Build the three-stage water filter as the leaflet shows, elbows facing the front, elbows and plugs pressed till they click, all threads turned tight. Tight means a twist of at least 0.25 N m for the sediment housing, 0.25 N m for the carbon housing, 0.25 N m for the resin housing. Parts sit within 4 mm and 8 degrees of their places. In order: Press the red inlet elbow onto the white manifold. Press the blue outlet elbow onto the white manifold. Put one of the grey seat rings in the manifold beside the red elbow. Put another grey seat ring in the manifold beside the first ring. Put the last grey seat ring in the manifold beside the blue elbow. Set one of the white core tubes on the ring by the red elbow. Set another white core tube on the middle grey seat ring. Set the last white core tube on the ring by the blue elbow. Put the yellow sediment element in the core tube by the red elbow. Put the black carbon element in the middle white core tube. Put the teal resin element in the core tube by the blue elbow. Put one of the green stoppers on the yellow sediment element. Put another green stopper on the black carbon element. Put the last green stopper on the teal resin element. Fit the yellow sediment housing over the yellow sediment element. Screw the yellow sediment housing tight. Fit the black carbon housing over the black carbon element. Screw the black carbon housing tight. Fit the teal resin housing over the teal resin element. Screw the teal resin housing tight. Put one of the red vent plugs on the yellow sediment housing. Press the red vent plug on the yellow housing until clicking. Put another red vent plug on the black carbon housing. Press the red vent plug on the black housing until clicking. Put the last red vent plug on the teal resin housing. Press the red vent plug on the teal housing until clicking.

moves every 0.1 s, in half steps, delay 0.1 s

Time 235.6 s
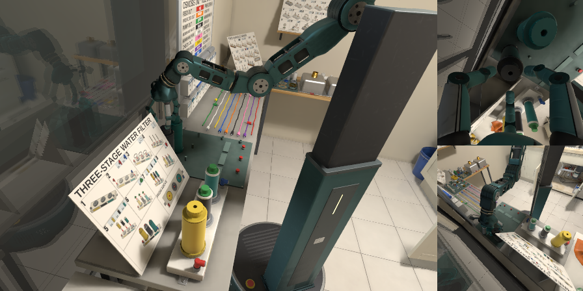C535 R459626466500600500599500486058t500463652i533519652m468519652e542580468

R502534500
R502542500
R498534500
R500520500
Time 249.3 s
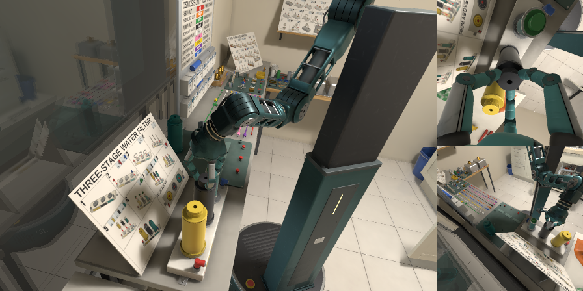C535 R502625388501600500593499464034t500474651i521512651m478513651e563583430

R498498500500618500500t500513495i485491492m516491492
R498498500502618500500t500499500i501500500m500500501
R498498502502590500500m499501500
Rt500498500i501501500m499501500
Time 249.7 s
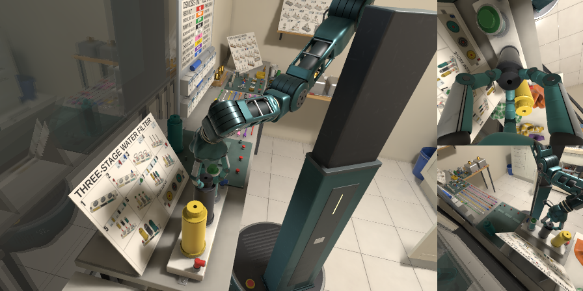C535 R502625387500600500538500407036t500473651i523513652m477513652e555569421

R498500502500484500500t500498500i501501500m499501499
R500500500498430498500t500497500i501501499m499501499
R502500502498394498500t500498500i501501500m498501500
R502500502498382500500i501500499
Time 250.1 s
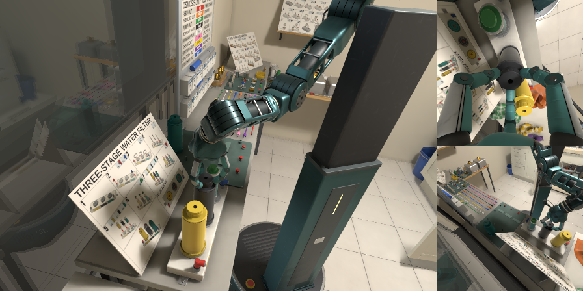C535 R502625387501600500556499417041t500470651i525514652m475514651e555569421

R500502502500382502500t500499500i502501500m497501500
R500502500500382502500i502501500m498501500
R500500502500382500500t500503501i498499501m503498501
R500500502500382500500t500503501m503498501
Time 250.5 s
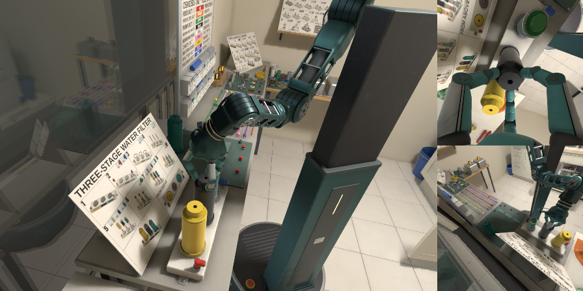C535 R502625387500600500599500486045t500469651i526515651m473516652e563583430

R498500502498410500500t500503501
Rt500501500i499500500
R500500500500518500500t500511496i487492495m515492494
R502502500502572500500t500519492i476486488m525486487
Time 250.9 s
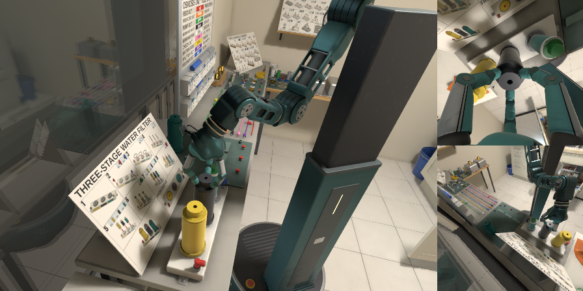C535 R502625388500600500594500534039t500472652i524514652m476514653e564588437

R502500500502606500500t500513495i484491493m518490492
R500500500500618500500t500514494i485491492m518490491
R500500500500618500500t500515494i484490492m519489490
R498500500502618500500t500517493i482489490m521488489
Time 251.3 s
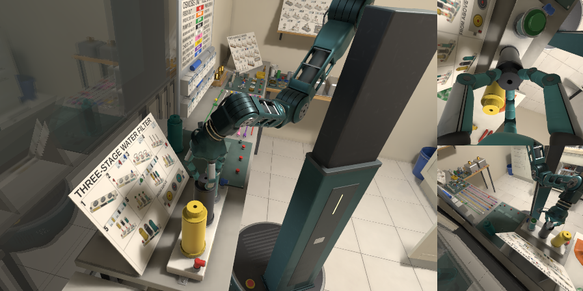C535 R502625388501600499593499464034t500474652i521512651m478513652e563583430

R498500500502618500500t500508497i490494496m511493495
R498500500502618500500t500499500i500500501m500500501
R498498502502594500500i501500500m499500500
R498498502502550500500t500498500i501501500m499501500
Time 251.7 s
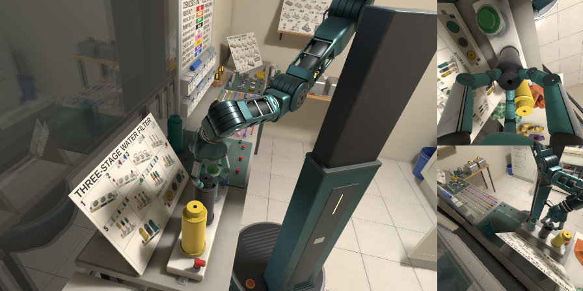C535 R502625387500600500538500407037t500473652i522513652m477514653e555569421

R498500502500514500500t500498500i501501499m499501499
Rt500497500i502501499m498501499
Rt500497500i503502499m497502499
hold
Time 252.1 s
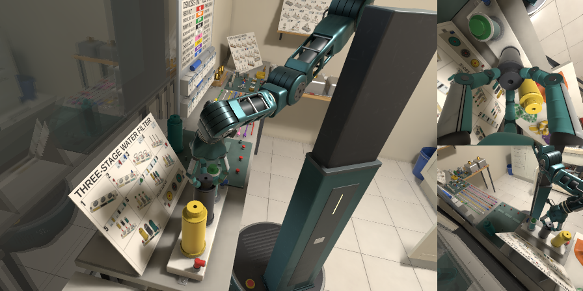C535 R502625388500600501526500403042t500470652i525514652m474515652e552564418

R500500500500498500500i501501500m499501500
R500502498500494500500t500499500i502501500m499501500
R500502498498468500500i502501501
R502500498498426500500t500498501
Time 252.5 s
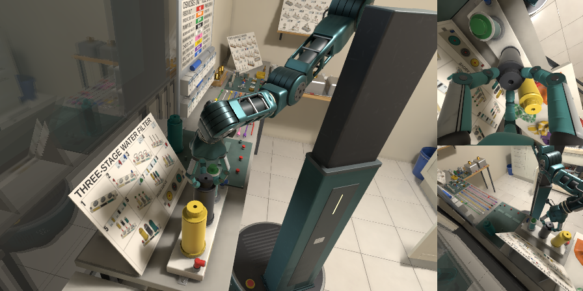C535 R502626388500600500529500404047t500469652i527516651m472516652e552564419

R504500501500396500500
R502500502500384500500
R500500502500382500500
R500500502500382500500m500500501
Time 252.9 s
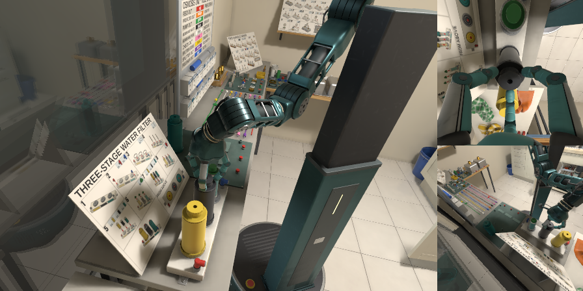C535 R502625388501600500585499447049t500467653i528516652m472516652e559577425

R500500502500382500500t500506499i496498500m503498500
R500502502498382500500
R498500502498410502500t500505500i496498500m504498500
Rt500504500i496498500m504498500
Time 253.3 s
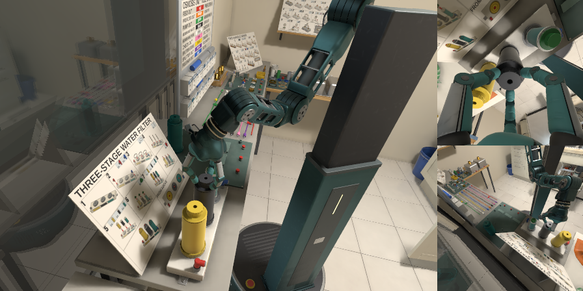C535 R502626388501600500597499526042t500472652i525515652m474515652e564587435

R500500500500518500500t500499500m504498500
R502502500500572498500t500508497i490494496m510494496
R502502500500606498500t500518492i478487488m522487488
R498500500502616500500t500528486i469482479m532482479
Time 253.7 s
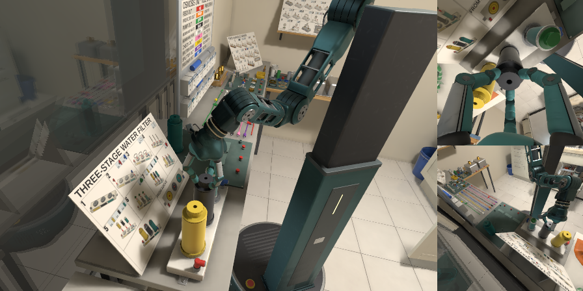C535 R502626388501600500600499505036t500473652i521512652m477513652e564587435

R498498500502618500500t500528486i471483481
R498498500502618502500i471483481m531482480
R498498500502618500500t500514494i484491492m517490492
R498498500500618500500t500499500i500500501m500500501
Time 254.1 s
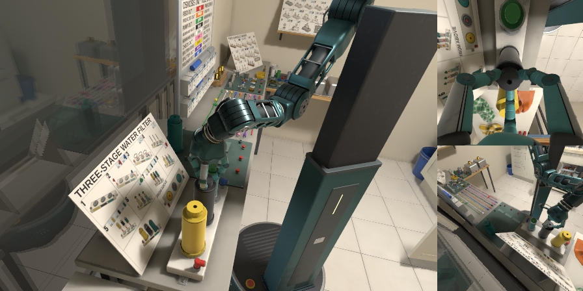C535 R502626387500600500571500430033t500474651i520512651m478513651e560578425

R498498502500592500500t500499500i501500500m499501500
R499498504t500499500i501501500m499501500
R498500502500484498500t500498500i501501499m499501499
R500500502500428498500t500497500i501501499m499501499
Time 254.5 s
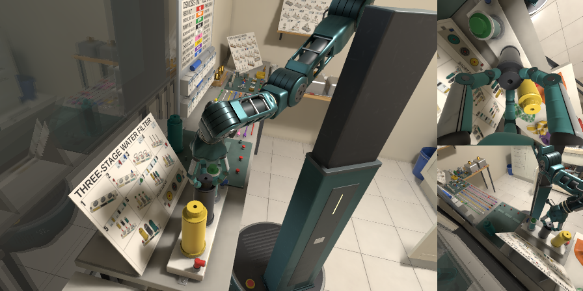C535 R502626388500600500529500404039t500472652i523513652m475514652e552565419

R502500502500394500500i501501499m498501499
R502500502498384500500m498501500
R500500502498382500500
R500500502500382500500t500499500i503502501m499501501
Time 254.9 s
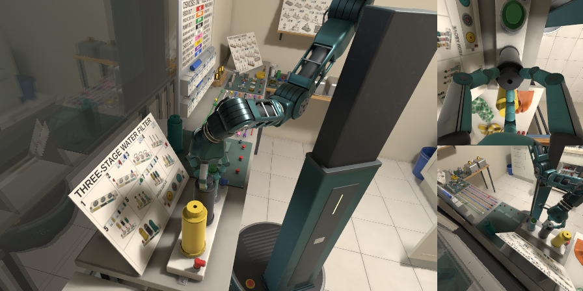C535 R502626388501600500585499447043t500469652i525514651m474515651e560577425

R500502502500382502500t500503500i499499501m502499501
R500502500500384500500t500503501
R498500502498410500500t500503501m503498501
Rt500499500i501500500m501500500
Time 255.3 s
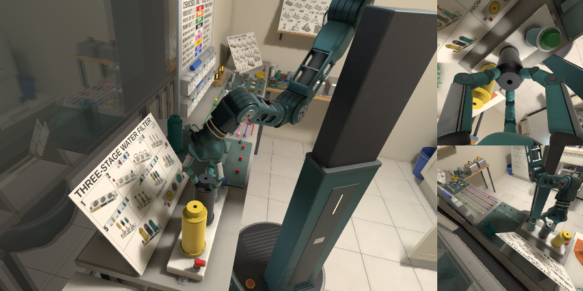C535 R502626388501600500597499525041t500471652i524514652m475515652e564587435

R500500502500518500500t500508497i490494496m511493496
R502502500502572500500t500518492i477487489m524486488
R500500498502606500500t500527487i468482480m533481479
R500500498500618500500t500528486i470483480m534481477
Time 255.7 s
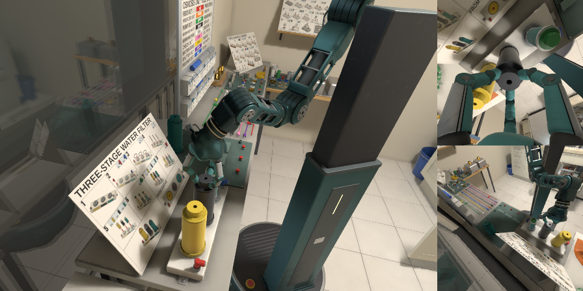C535 R502626388501600500599499515035t500473652i520512651m477513652e564587435

R498500500500618502500m533481478
R498498500502618502500
R496498501502618500500t500514494i484491492m518490491
R496498501502618498500t500499500i500500501m501500500
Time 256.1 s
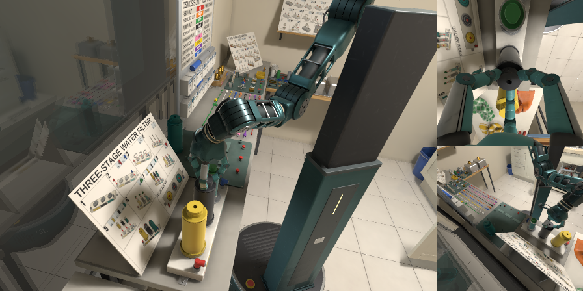C535 R502626387500600500571500430033t500474651i520511650m478513652e560578425

R496498503502592500500i501500500m499500500
Rt500499500i501501500m499501500
R498500502500484500500t500498500i501500499m499501500
R500500502498430498500t500497500i500500499m498501499
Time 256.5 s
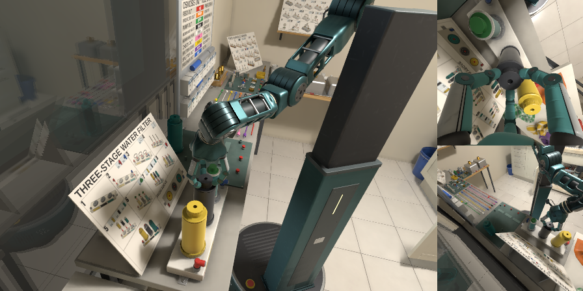C535 R502626388500600500529500404039t500472652i523513652m476514652e552564419

R502502502500396498500t500498500i500500499
R503500504500384500500
R500500502500382502500
R500500502500382500500i502501500m498501501
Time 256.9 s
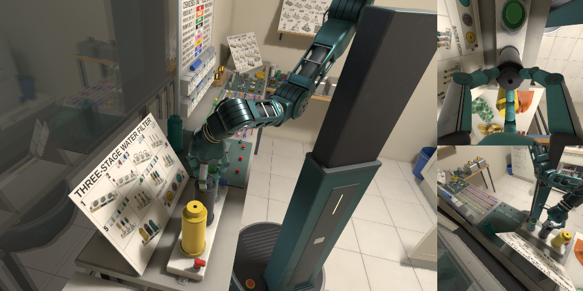C535 R502626388501600500585499447042t500470652i524514651m474515651e559577425

R500500502500382500500t500503501i499499502m502499501
R500500502498382500500
R500500502498410500500t500503500m504498500
Rt500501500i499500500m501500500
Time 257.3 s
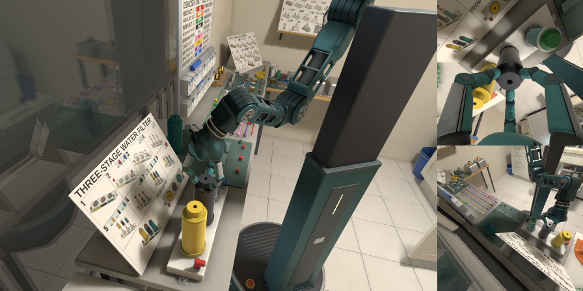C535 R502626388501600500599499517041t500471652i524514652m475515652e564587435

R500500500500518500500t500512496i486492494m514492494
R500502500500572500500t500520492i476486487m525486487
R500502500502604500500t500517493i480488489m522487489
R500500500502616500500t500518492i479488488m523487488
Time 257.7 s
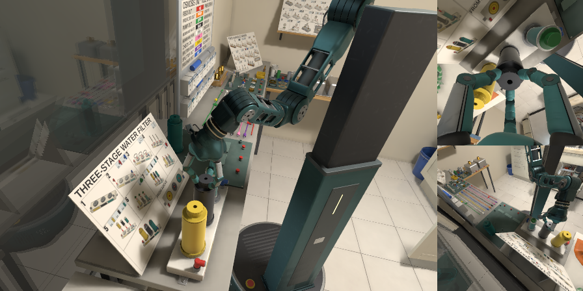C535 R502626388501600500600499505034t500474652i521512652m477513652e564587435

R500500500502618500500i478487487m524486487
R500500500500618500500t500520491i477487486m525486486
R500500500500618500500t500510496i488493494m513492494
R500500500502618500500t500499500i500500501m500500501
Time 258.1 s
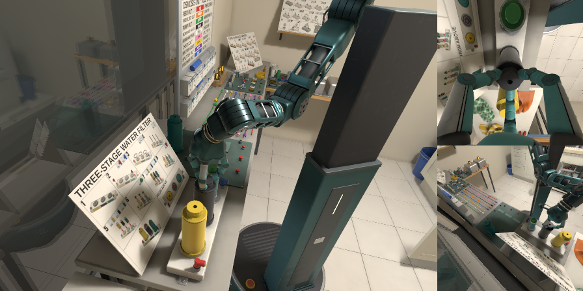C535 R502626388501600499571499430034t500474652i521512651m477513652e560577425

R498498502502592500500i501500500m499500500
Rt500498500i501501500m499501500
R500500500500484500500t500498500i501501499m499501499
R500502500500428500500t500497500i501501500m498501500
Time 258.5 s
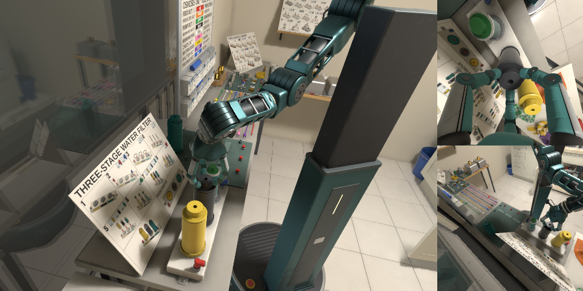C535 R502626388500600500529500404039t500472652i523514652m475514652e552564419

R502502500498394500500t500497500i502501499m497502500
R502500502500384500500i502501500m498501500
R500500502500382500500i502501499
R500500502500382500500t500499500i502501500
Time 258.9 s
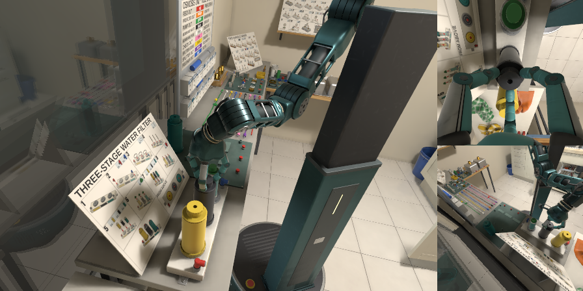C535 R502626388501600500585500447045t500469652i526515652m473516652e559577425

R500500502498382500500t500504501i497498501m503498501
R500500502498382500500i498499501
R498500502498410502500t500504500i497498500m504498500
Rt500503499i497498499m503498499
